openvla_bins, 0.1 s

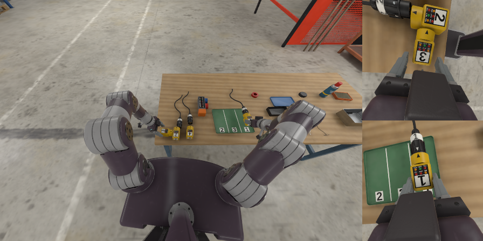R 511 7 895, -3 -12 99, 100 -2 2, 49. L -143 73 886, 44 50 74, -10 85 -52, 72. Camera 1689, 0 -52 -85

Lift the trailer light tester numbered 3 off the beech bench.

128 132 134 128 128 128 107 130 130 131 128 128 128 194
